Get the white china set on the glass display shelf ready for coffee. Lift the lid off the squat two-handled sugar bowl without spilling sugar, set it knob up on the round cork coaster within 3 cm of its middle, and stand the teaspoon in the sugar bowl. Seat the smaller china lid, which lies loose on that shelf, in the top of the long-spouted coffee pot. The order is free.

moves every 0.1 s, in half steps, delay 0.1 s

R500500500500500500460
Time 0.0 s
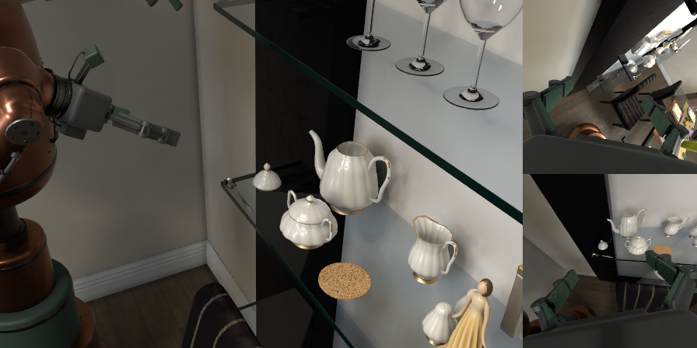C532 R454619480562557554570492429138e360649434 L440615648559566453468465412138e341617721

R516508505500506500460
R543522508499514503460
R574538514500522504460
R597550520501528506460
R612558521502534508460
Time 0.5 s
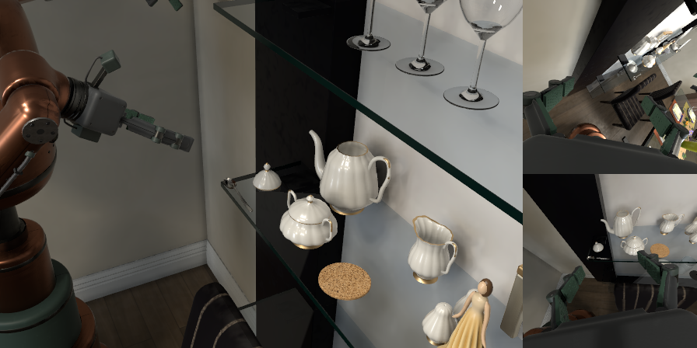C532 R463623482565558549564493423109e362648434 L440615648559566453468465412138e341617721

R617562523502536508460
R617562523501536506460
R617562523501536506460
R617562523501538506462
R617562523501538506500
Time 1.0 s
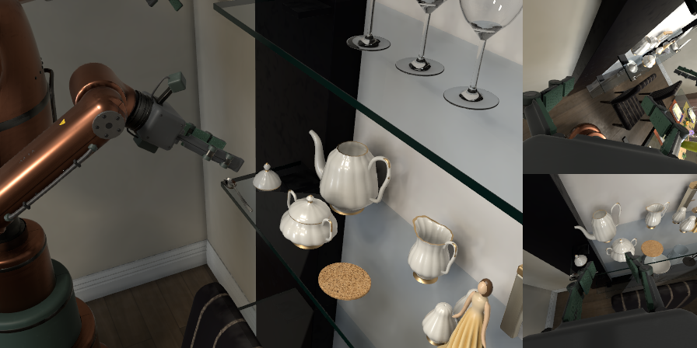C532 R488636487572562532543497410064e373643434 L441615648559566453468465412138e341617721

R617560523501538506500
R617560523501536506500
R606554520501532506500
R591546517500528504500e586478533
R563532511499520503500
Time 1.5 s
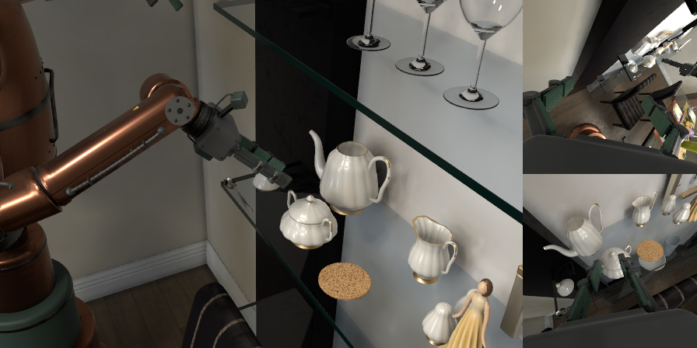C532 R512650492574566513518500402039e393634437 L441615648559566453468465412138e341617721

R533516507500512500500
hold
hold
hold
R500500500
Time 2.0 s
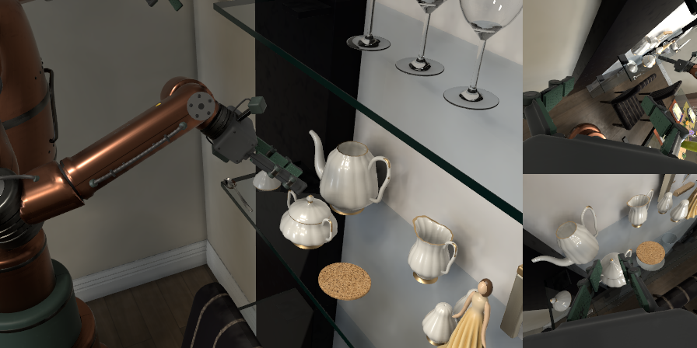C532 R518653493574567508511500401039e400633441 L440615648559566453468465412138e341617721

R503504501
R514518501501500502500
R524532503
R531540503
R531540503
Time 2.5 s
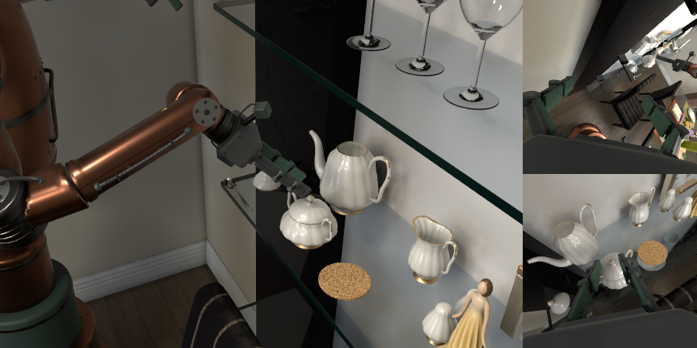C532 R521656493573567508511500401039e402634442 L440615648559566453468465412138e341617721

R526532502
R517524502
R510512501
hold
hold
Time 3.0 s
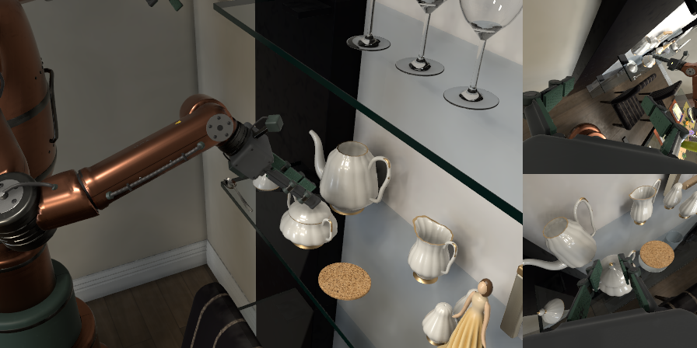C532 R526662494574567508511500401039e404638444 L441615648559566453468465412138e341617721

R498500501500500500460
hold
hold
hold
hold
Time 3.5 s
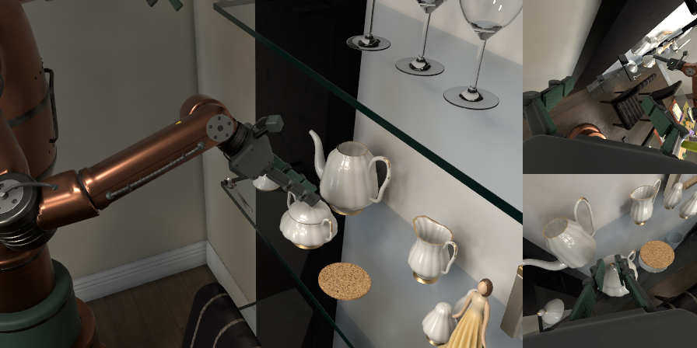C532 R526662494574567508511500401020e404638444 L441615648559566453468465412138e341617721

hold
hold
hold
hold
hold
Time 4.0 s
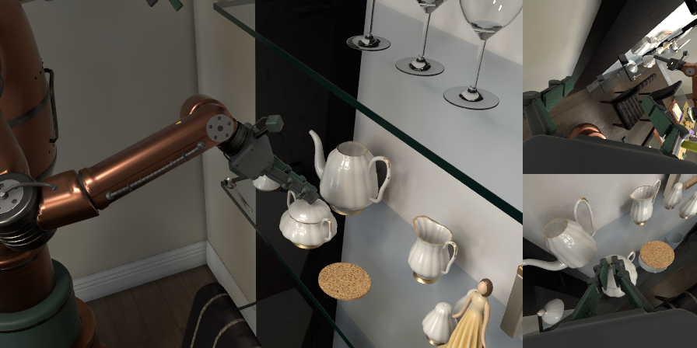C532 R526662494574567508511500401011e404638444 L441615648559566453468465412138e341617721

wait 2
R500482500
R501464497
R505438488
R512428471
R526442438
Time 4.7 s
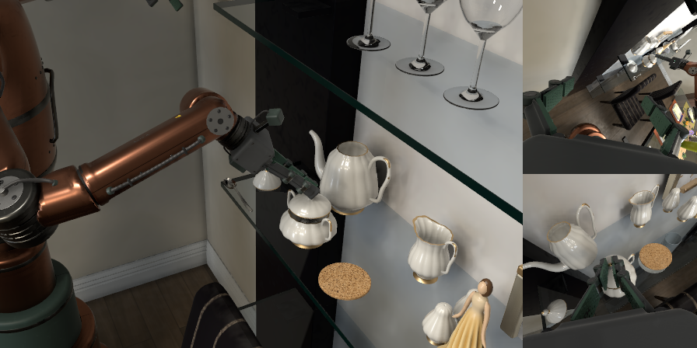C532 R526657493574567508511500401010e405635444 L441615648559566453468465412138e341617721

R539464408
R548486387
R551498381
R549520389e507518510
R542546402
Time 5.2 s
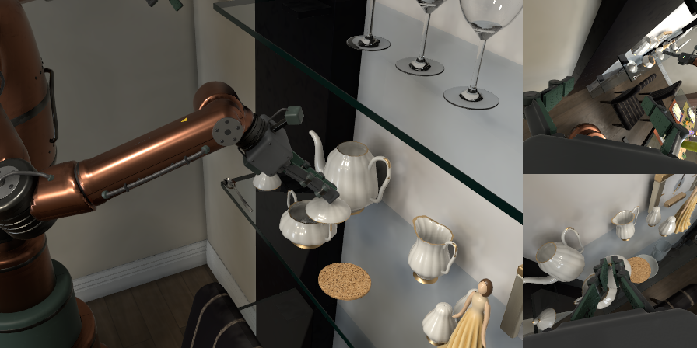C532 R534650475573568509512501401010e407631444 L441615648559566453468465412138e341617721

R529582432498502496500
R517604461
R507606483
R502592495
R499568498
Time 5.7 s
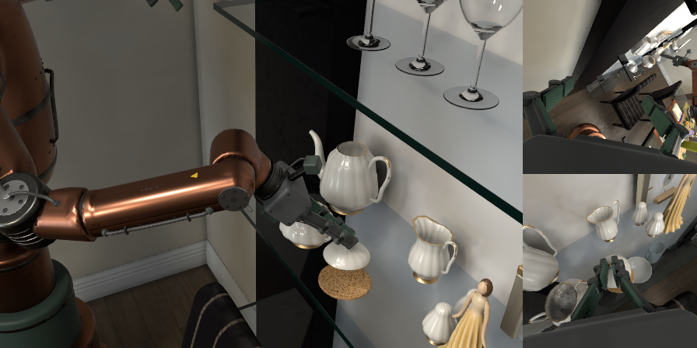C532 R540666460574567508511500401010e407639446 L441615648559566453468465412138e341617721

R498548501
R498526501
R498512501
hold
hold
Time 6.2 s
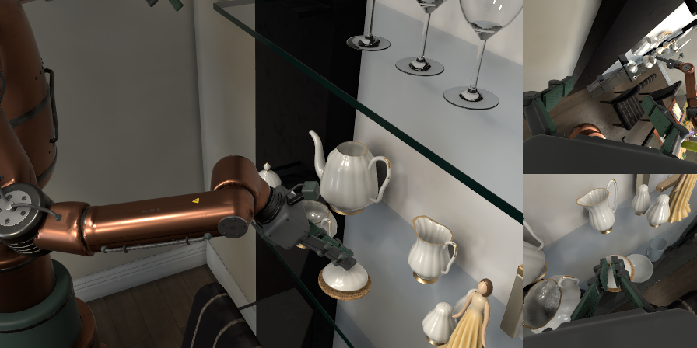C532 R540676460574567508511500401010e406644447 L441615648559566453468465412138e341617721

hold
hold
R500500500500500500525
hold
hold
R498498501
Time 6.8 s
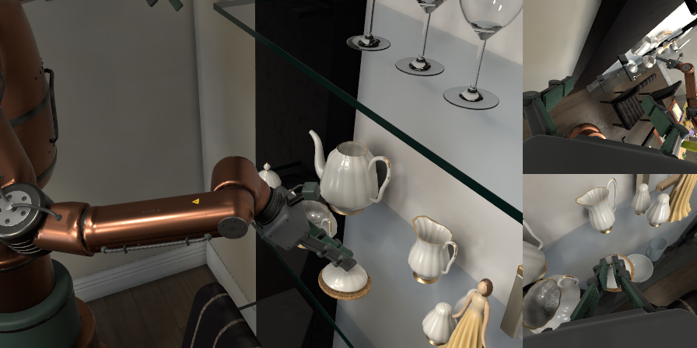C532 R540676460574567508511500401015e406644447 L441615648559566453468465412138e341617721

hold
hold
R496494500500500500504
R482472501e487492489
R463446507e470480475
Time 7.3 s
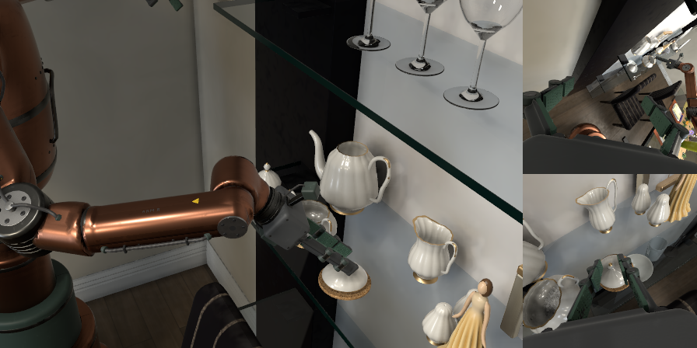C532 R540676460574567508511500401037e405644447 L441615648559566453468465412138e341617721

R438430529501496497500e451480465
R420432555502492495500
R412446582502488492500
R413462600504486491500
R415476612503486489500
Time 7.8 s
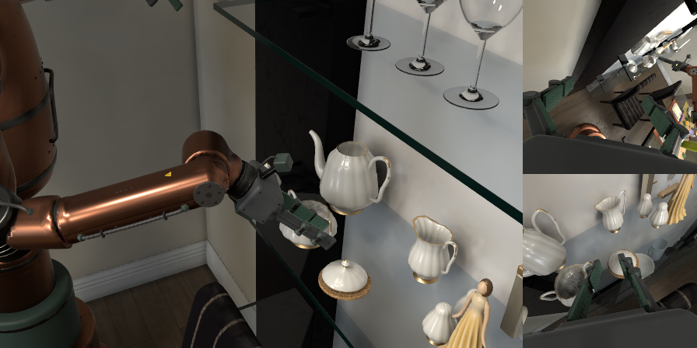C532 R528664468576564511514500401040e395641440 L440615648559566453468465412138e341617721

R418482617503484489500
R423488622505484488500
R429496625505482488500 L498498501
R438504629505484488500
R445512633503484489500
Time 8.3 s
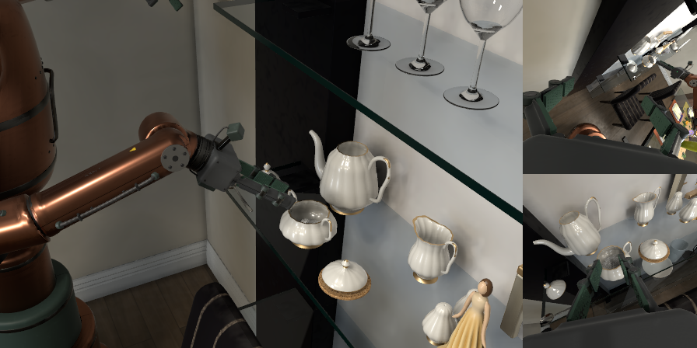C532 R511660492580557520524501403040e385645438 L440615648559566453468465412138e341617721

R453516635503484489500
R456522636504486491500
R462526635504486491500
R467528632504486491500
R473526617504486491500
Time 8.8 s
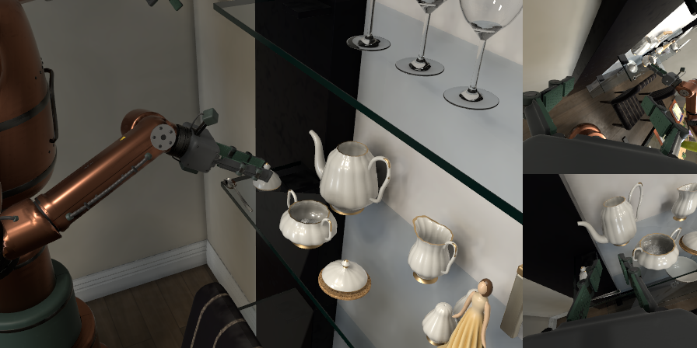C532 R500664521581550530534500406040e386655443 L440615648559566453468465412138e341617721

R477520597502488492500
R485514560
R491506530
hold
hold
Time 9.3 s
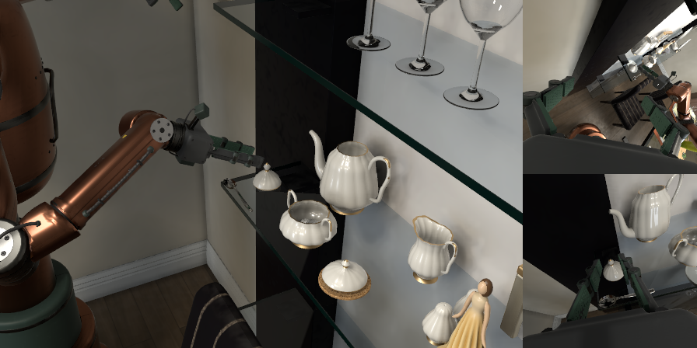C532 R496668539581545536541500409040e390664450 L440615648559566453468465412138e341617721

hold
hold
R512512505
R526526511
R535534515
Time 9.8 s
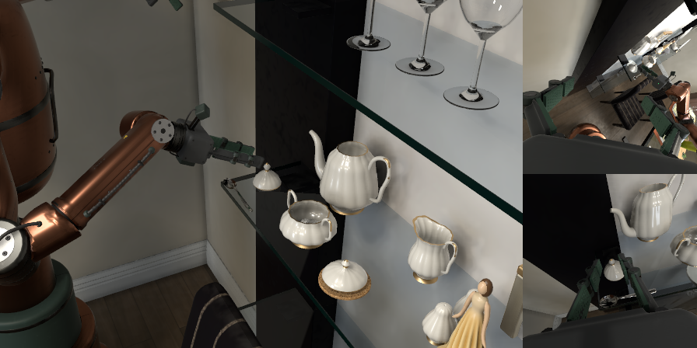C532 R497669540581546536541500409040e390664451 L440615648559566453468465412138e341617721

R537534514
R530526513
R522520511
hold
hold
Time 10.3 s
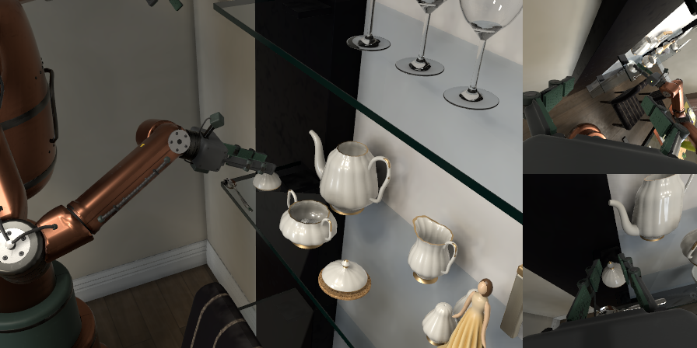C532 R504675543581546537541500409040e394668455 L441615648559566453468465412138e341617721

hold
R500500500500500500460
hold
hold
hold
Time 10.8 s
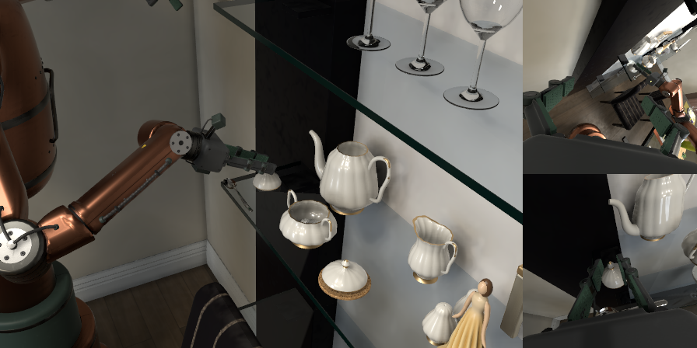C532 R504676543581546537541500409029e394668456 L440615648559566453468465412138e341617721

hold
hold
hold
hold
hold
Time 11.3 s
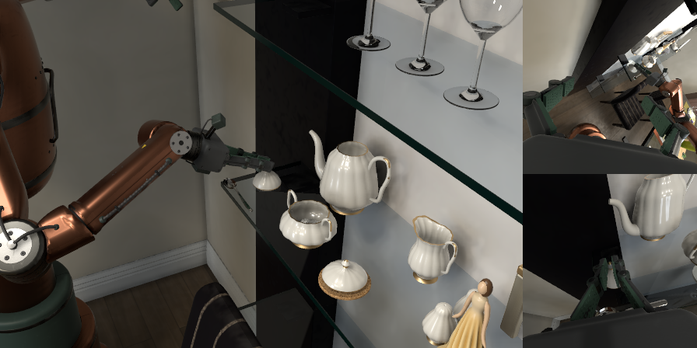C532 R504676543581546537541500409011e394668456 L441615648559566453468465412138e341617721

hold
R500482500
R501464497
R505436497e527468490
R511416494e537456489
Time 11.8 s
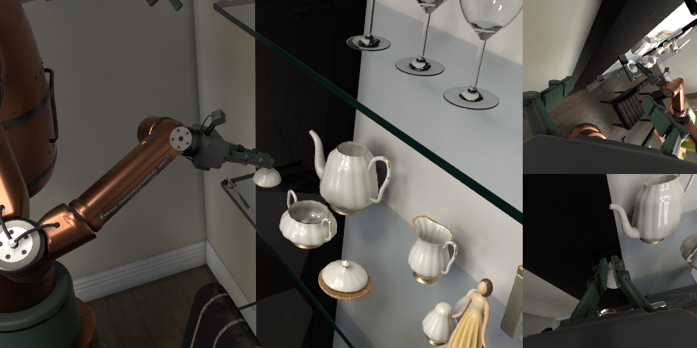C532 R504672543581546536541500409011e395667455 L441615648559566453468465412138e341617721

R516394491e548446488
R519382489e552440490
R527380487e555436493
R540384481
R558398473
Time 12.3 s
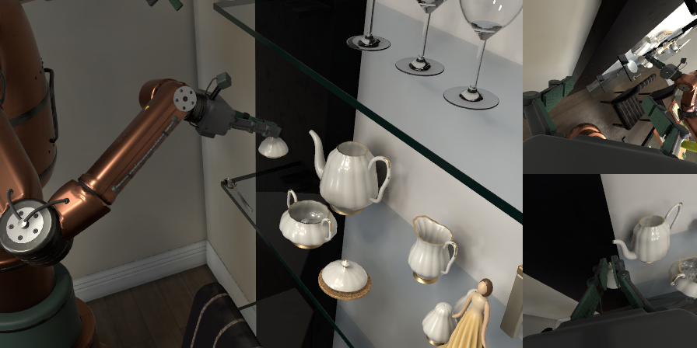C532 R509650541581546536541500409011e405656453 L441615648559566453468465412138e341617721

R577414465502500499500
R592438457
R605458450
R610476447
R610490447
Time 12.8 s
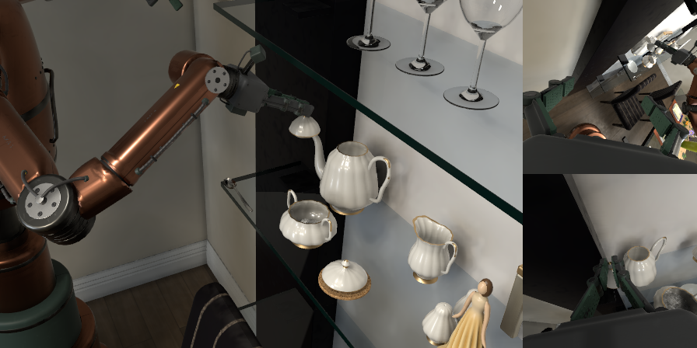C532 R527634532581546537541501409011e416645455 L441615648559566453468465412138e341617721

R601504452
R589512458
R569516467
R548512476
R526510486
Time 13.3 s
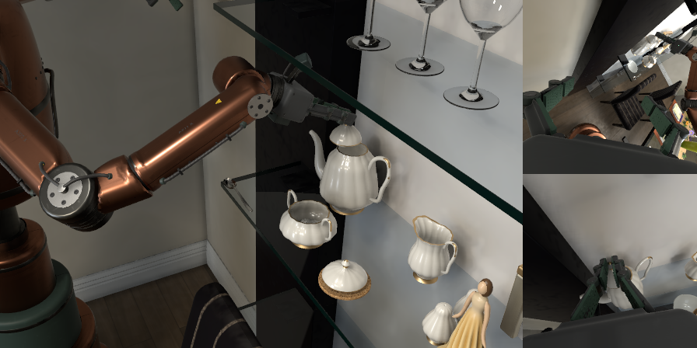C532 R547635523581546537541501409011e423643461 L441615648559566453468465412138e341617721

hold
hold
R500500500
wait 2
R501504502
R501508502
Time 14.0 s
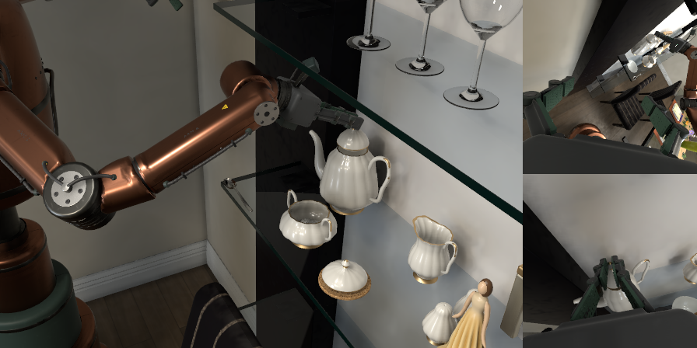C532 R549637522581545537541500409011e424643463 L441615648559566453468465412138e341617721

R501514502
R501514502
R498516501
R498514501497500499500
hold
